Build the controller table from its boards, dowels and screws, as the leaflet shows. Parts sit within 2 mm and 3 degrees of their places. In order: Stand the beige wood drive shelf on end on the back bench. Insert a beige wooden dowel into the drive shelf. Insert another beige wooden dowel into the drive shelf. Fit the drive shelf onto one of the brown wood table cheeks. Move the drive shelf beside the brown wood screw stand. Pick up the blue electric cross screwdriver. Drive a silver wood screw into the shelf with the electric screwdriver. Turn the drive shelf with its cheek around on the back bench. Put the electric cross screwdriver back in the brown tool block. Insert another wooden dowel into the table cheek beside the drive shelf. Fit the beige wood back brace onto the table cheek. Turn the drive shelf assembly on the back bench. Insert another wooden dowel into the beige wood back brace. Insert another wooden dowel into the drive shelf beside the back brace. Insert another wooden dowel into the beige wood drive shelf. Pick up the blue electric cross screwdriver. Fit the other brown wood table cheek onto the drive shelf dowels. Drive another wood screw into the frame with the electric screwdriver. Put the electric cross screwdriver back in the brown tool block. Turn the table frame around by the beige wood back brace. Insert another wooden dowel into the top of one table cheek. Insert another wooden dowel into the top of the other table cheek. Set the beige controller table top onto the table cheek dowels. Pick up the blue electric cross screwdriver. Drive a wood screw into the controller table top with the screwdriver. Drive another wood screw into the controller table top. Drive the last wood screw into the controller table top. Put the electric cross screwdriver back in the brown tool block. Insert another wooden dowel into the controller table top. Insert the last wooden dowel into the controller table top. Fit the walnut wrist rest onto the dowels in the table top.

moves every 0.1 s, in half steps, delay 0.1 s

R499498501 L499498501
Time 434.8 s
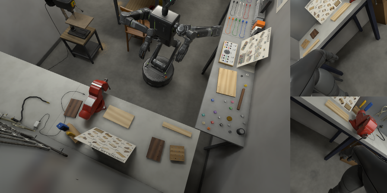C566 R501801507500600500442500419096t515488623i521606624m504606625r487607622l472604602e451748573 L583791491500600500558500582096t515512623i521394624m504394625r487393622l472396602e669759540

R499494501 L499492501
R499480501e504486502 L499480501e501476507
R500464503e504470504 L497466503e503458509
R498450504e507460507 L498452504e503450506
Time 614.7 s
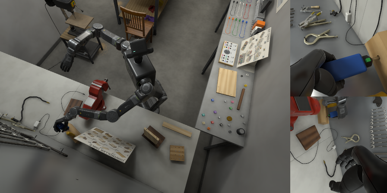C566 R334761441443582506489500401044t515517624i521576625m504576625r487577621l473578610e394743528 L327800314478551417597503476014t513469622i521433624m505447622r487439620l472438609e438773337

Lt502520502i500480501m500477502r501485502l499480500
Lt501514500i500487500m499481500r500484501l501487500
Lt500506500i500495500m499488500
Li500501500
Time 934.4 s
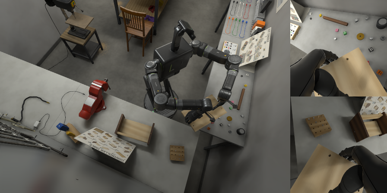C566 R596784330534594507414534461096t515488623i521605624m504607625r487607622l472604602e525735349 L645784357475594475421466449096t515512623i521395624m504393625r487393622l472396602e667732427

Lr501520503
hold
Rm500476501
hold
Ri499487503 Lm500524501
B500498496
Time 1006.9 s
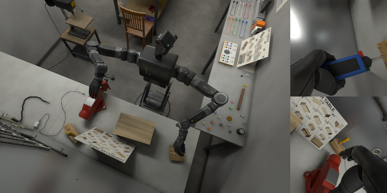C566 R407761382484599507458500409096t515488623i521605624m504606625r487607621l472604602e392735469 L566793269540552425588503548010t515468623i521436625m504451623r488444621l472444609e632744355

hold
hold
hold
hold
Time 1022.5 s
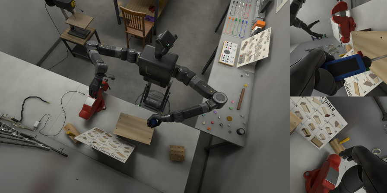C566 R407761383484599507458500409096t515488623i521605624m504606625r487607621l472604602e392735469 L508769315439552440571502429006t513467622i520438623m505453622r487446621l472444609e626738350

L501528501
hold
hold
L501528501
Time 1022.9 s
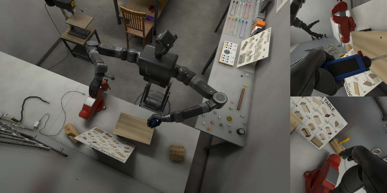C566 R407761383484599507458500409096t515488623i521605624m504606625r487607621l472604602e392735469 L508769315439552440571502429006t513467622i520438623m505453622r487446621l472444609e626738350

hold
hold
L500528503
hold
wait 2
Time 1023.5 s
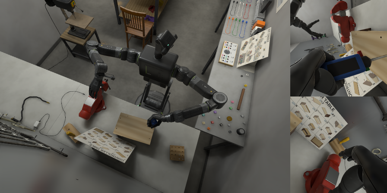C566 R407761383484599507458500409096t515488623i521605624m504606625r487607621l472604602e392735469 L508769315439552440571502430006t513467622i520438623m505454622r487446621l472444609e626738350

hold
hold
hold
hold
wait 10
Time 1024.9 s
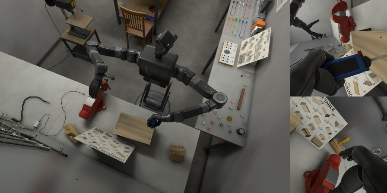C566 R407761383484599507458500409096t515488623i521605624m504606625r487607621l472604602e392735469 L508769315439552440571502430006t513467622i520438623m505454622r487446621l472444609e626738350

hold
hold
hold
hold
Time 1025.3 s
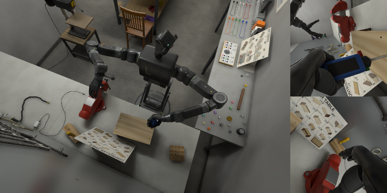C566 R407761383484599507458500409096t515488623i521605624m504606625r487607621l472604602e392735469 L508769315439552440571502430006t513467622i520438623m505454622r487446621l472444609e626738350

hold
hold
hold
hold
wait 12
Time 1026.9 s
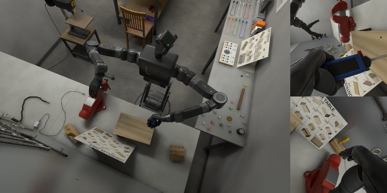C566 R407761383484599507458500409096t515488623i521605624m504606625r487607621l472604602e392735469 L508769315439552440571502430006t513467622i520438623m505454622r487446621l472444609e626738350

L500510503
L501492501t505470487i501515496m500503499r501503499
L504468499500502500500t505474490i501512497m499501500r501502499
L513446493501496501500t503477492i500511497e507482510
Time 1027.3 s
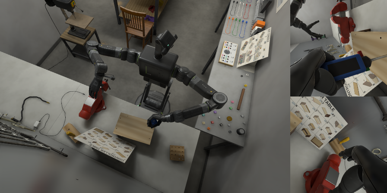C566 R407761382485599507458500409096t515488623i521605624m504606625r487607621l472604602e392735469 L508769315439553441570501429006t514467623i520438624m505453622r487446621l472444609e626738350

L535442478501486501500t501480493i499510497m500501499r500501500e521480522
L555454459501476501500t500481494i499510498r500499501
L571474441501472501500t500483495i500509498m501500500
L575492431501472501500t500484495m500500501r500501500
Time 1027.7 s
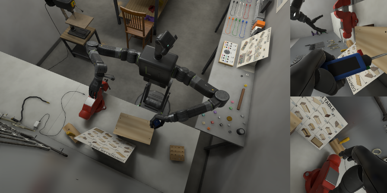C566 R407761382485599507458500409096t515488623i521605624m504606625r487607621l472604602e392735469 L514759310444553436577502436007t516467623i520437624m505453622r488446621l472444609e630735354

L577508427501474501500t499485495
L575516428500476500500t499485496
L575520428500476500500t499486496m500502499e521512522
L574524430501476499500i500509498
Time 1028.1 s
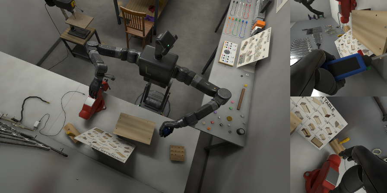C566 R407761382484599507458500409096t515488623i521605624m504606625r487607621l472604602e392735469 L531760295457552427587504451008t515467623i521436624m505451624r487445621l472444609e636740360

L571528433500476497500
L572534434500476497500
L572536434499476499500
L570540434500474500500
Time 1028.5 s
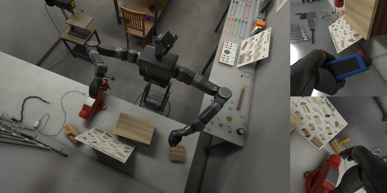C566 R407761382484599507458500409096t515488623i521605624m504606625r487607621l472604602e392735469 L547767280470553420594503467008t515468623i521436625m505452623r487445621l472444609e638743363

L567548437501474499500
L562556441500474497500
L551560449500474497500t498486496m500501499
L541562459500476497500e490498490
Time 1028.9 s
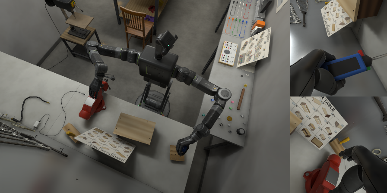C566 R407761382484598507458500409096t515488623i521605624m504606625r487607621l472604602e392735469 L562777266486553416599503485008t515468623i521436625m505452623r487445621l472444609e639745363

L525552474499482499500
L512536489499490499500
L504520499
L500502500
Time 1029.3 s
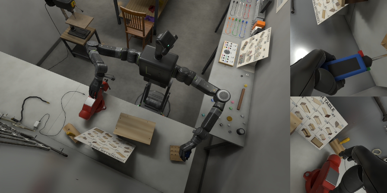C566 R407761382484598507458500409096t515488623i521605624m504606625r487607621l472604602e392734469 L569789260497553415600501498008t514468623i521436625m505452623r487445621l472444609e637745361

hold
hold
L500496503
Li499509498
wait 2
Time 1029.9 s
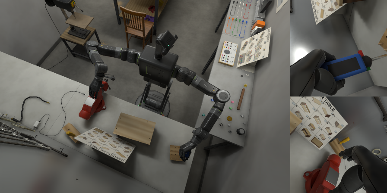C566 R407761382484598507458500409096t515488623i521605624m504606625r487607621l472604602e392734469 L569790259498553415600501498008t514468623i521436625m505452623r487445621l472444609e637745361

L498494504
hold
hold
L499498501
hold
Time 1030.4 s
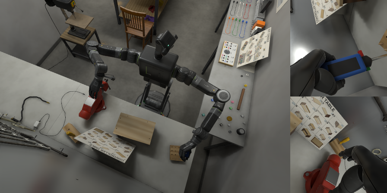C566 R407761382484598507458500409096t515488623i521605624m504606625r487607621l472604602e392734469 L569790260498553415600501498008t514468623i521436625m505452623r487445621l472444609e637745361

hold
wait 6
Lt498486496
hold
hold
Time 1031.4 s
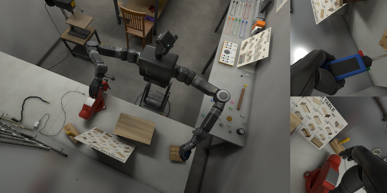C566 R407761382484598507458500409096t515488623i521605624m504606625r487607621l472604602e392734469 L569790260498553415600501498008t514468623i521436625m505452623r487445621l472444609e637745361

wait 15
L500502503499500501500
L500510503498500504500
L499510501
L497508500499500501500
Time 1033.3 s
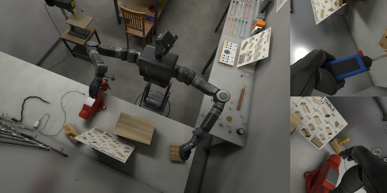C566 R407761382484598507458500409096t515488623i521605624m504606625r487607621l472604602e392734469 L569791260497552415600502498008t514468623i521436625m505452623r487445621l472444609e637746361

L497506500
L499506501
hold
hold
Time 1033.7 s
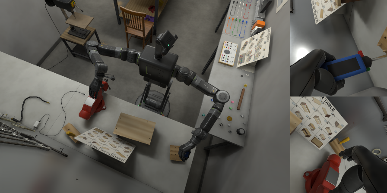C566 R407761382484598507458500409096t515488623i521605624m504606625r487607621l472604602e392734469 L569793259497551414600503498008t513468623i521436625m505452623r487445621l472444609e637747360

L500502500
hold
hold
hold
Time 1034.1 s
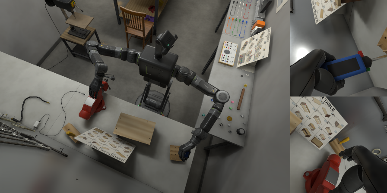C566 R407761382484599507458500409096t515488623i521605624m504606625r487607621l472604602e392734469 L569793259497551414600503498008t513468623i520436625m505452623r487445622l472444609e637747360

hold
hold
hold
hold
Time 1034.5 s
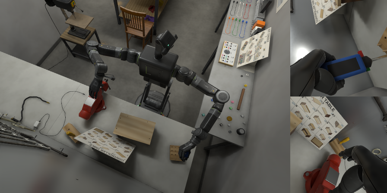C566 R407761382484599507458500409096t515488623i521605624m504606625r487607621l472604602e392734469 L569793259497551414600503498008t513468623i520436625m505452623r487445622l472444609e637747360

hold
hold
hold
hold
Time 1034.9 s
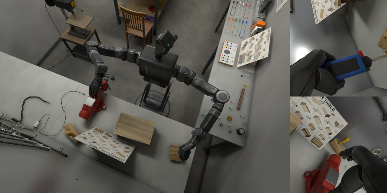C566 R407761382484599507458500409096t515488623i521605624m504606625r487607621l472604602e392734469 L569793259497552414600503498008t513468623i520436625m505452623r487445622l472444609e637747360

hold
hold
hold
Lt500487496i499510497r501501500
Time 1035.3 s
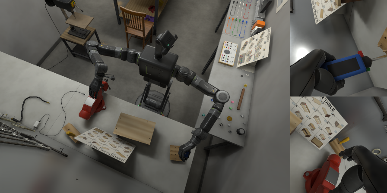C566 R407761382484599507458500409096t515488623i521605624m504606625r487607621l472604602e392734469 L569793259497552414600503498008t513468623i520436625m505452623r487445622l472444609e637747360

hold
hold
hold
Li500508498
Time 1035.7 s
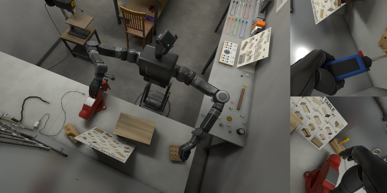C566 R407761382484599507458500409096t515488623i521605624m504606625r487607621l472604602e392734469 L569793259497552414600503498008t513468623i520437624m505452623r488444622l472444609e637747360

hold
hold
hold
hold
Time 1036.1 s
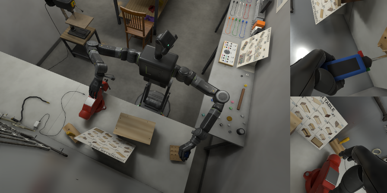C566 R407761382484599507458500409096t515488623i521605624m504606625r487607621l472604602e392734469 L569793259497552414600503498008t513468623i520437624m505452623r488444622l472444609e637747360

hold
hold
hold
hold
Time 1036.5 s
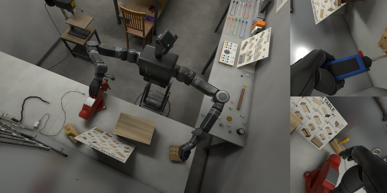C566 R407761382484599507458500409096t515488623i521605624m504606625r487607621l472604602e392734469 L569793259497552414600503498008t513468623i520437624m505452623r488444622l472444609e637747360

hold
L501482501
L499462501t501487497
L493442501
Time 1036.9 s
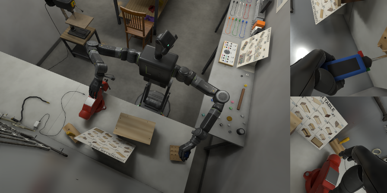C566 R407761382484599507458500409096t515488623i521605624m504606625r487607621l472604602e392734469 L569792260497552415600503498008t513468623i520437624m505452623r488444622l472444609e637747360

L486436505497504500500
L464430512493512498500e496482498
L440428518490518498500e489482488
L419432525489522497500e483482483
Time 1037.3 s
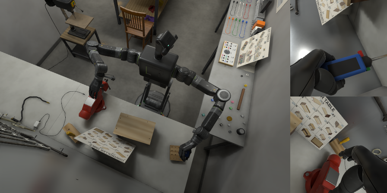C566 R407761382484598508458500409096t515488623i521605624m504606625r487607621l472604602e392735469 L565780260494550413600503494008t514468623i520437624m505452623r488444622l472444609e637744361

L409440529490522498500e477476478
L402446530490524498500
L399452533492522497500
L399458536494520497500
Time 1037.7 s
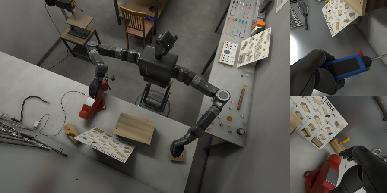C566 R407761382485599508458500409096t515488623i521605624m504606625r487607621l472604602e392735469 L547768265480543412598500478008t514468623i520437624m505452623r488444622l472444609e632740356

L399460538494520497500e460470469
L398466541494522497500e454466469
L398466541496520498500
L398472541497520497500
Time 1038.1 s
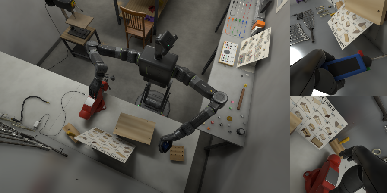C566 R407761382484598507458500409096t515488623i521605624m504606625r487607621l472604602e392735469 L525760272468539414593496464008t514468623i520437624m505452623r488444622l472444609e624733350

L398470544499520496500
L400474545500520497500e437472471
L398474547500520497500
L400476548500518497500
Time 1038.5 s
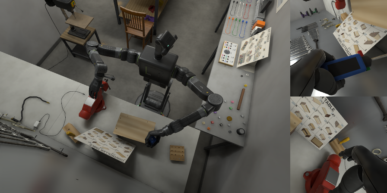C566 R407761382484598508458500409096t515488623i521605624m504606625r487607621l472604602e392735469 L503755281457539419587494451008t514468623i520437624m505452623r488444622l472444609e612727343

L401478550501518499500
L401480550503520497500e424488478
L401482550503520497500e421490481
L401482553504520499500e418494484
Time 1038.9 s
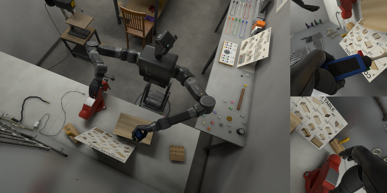C566 R407761382484599508458500409096t515488623i521605624m504606625r487607621l472604602e392735469 L481751290447541426579492440008t514468623i520437624m505452623r488444622l472444609e596724338

L402484554504520499500
L402488554506520497500
L404492553507522499500
L404498553508522500500e405526493
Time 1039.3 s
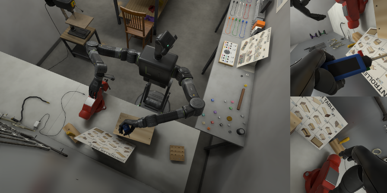C566 R407761382485599507458500409096t515488623i521605624m504606625r487607621l472604602e392735469 L459749301438544435570493429008t514468623i520437624m505452623r488444622l472444609e579724335

L407504553510524499500t499487496m500500501r500502499e402532499
L414516549511524500500e405542502
L427528539513524502500e414552505
L453532523510518502500m500502499r499500500
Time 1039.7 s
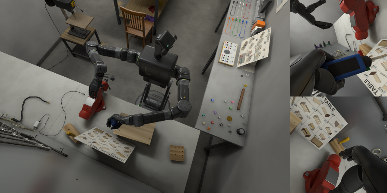C566 R407761382485599507458500409096t515488623i521605624m504606625r487607621l472604602e392735469 L438751312428549450556498417009t514468623i520437624m505451624r488445621l472444609e559731334

L478530512506510500500
L496516504503504500500
hold
hold
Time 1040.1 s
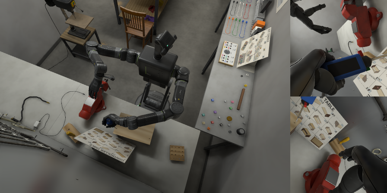C566 R407761382485599507458500409096t515488623i521605624m504606625r487607621l472604602e392735469 L430757315424551460548503413008t514468623i520437624m505451623r487444621l472444609e551739334

L504496502
hold
hold
hold
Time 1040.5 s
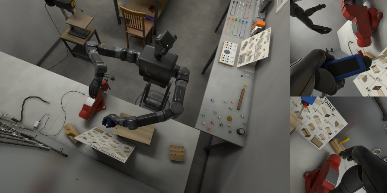C566 R407761382485599507458500409096t515488623i521605624m504606625r487607621l472604602e392735469 L430757315424551460548503413008t514468623i520437624m505452623r487444621l472444609e551739334

L508496500
hold
hold
hold
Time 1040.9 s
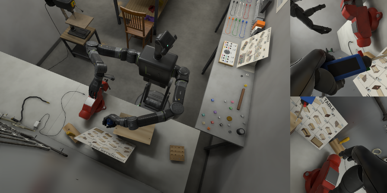C566 R407761382485599507458500409096t515488623i521605624m504606625r487607621l472604602e392735469 L431757315424551460549503413008t514468623i520437624m505452623r487444621l472444609e551739334

hold
hold
hold
Lt498488497m500502498r501501500
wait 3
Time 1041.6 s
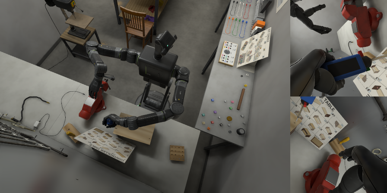C566 R407761382485599507458500409096t515488623i521605624m504606625r487607621l472604602e392735469 L431757315424551460549503413008t513468623i520437624m504452622r487444622l472444609e551739334

hold
hold
hold
hold
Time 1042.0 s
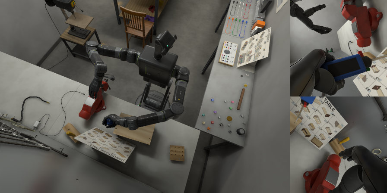C566 R407761382485599507458500409096t515488623i521605624m504606625r487607621l472604602e392735469 L431757315424551460549503413008t513468623i520437624m504453622r488444622l472444609e551739334

hold
Lt500487497m500500501
hold
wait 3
L504504504500500497500
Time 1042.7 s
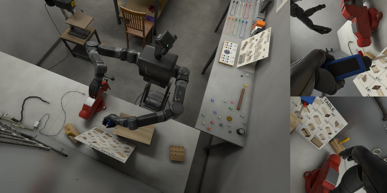C566 R407761382485599507458500409096t515488623i521605624m504606625r487607621l472604602e392735469 L431757315424551460549503413009t513468623i520437624m504451623r488444622l472444609e551739334

L506510506500500494500
L504512507t500487496m500502498
L501508504
L500508503
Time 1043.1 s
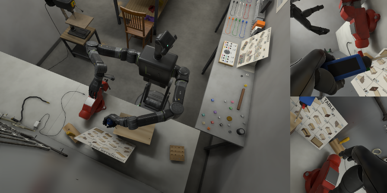C566 R407761382485599507458500409096t515488623i521605624m504606625r487607621l472604602e392735469 L431760316425553460549502413008t513468623i520437624m504452622r488444622l472444609e551739334

L501506501
L504504502
hold
hold
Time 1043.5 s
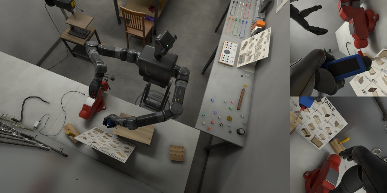C566 R407761382485599507458500409096t515488623i521605624m504606625r487607621l472604602e392735469 L430762316425553460549502413008t513468623i520437624m504453622r488444622l472444609e550741334

Lm500500501
hold
hold
hold
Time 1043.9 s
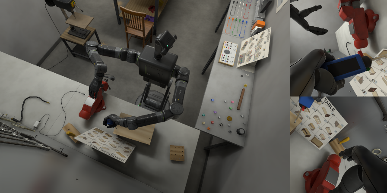C566 R407761382485599507458500409096t515488623i521605624m504606625r487607621l472604602e392735469 L430762316425553460549502413008t513468623i520437624m504452623r488444622l472444609e551741334

L504506502t500483495i500511497m500503498
L504516502t502471488i500517494m501506496r500503499
L504518502t504465483i500521492m501508495r500504498
L504514502m500506497r500505498
